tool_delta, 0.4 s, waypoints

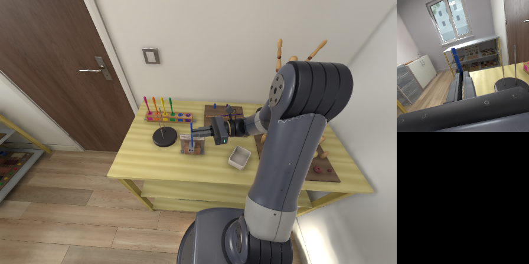R -15 449 373, -99 5 -12, -12 0 99, 6. Base. Head 4 50. Camera 662, 0 77 64, 100 0 0

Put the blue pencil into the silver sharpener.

R486499501500500500494 B500500500 E500499
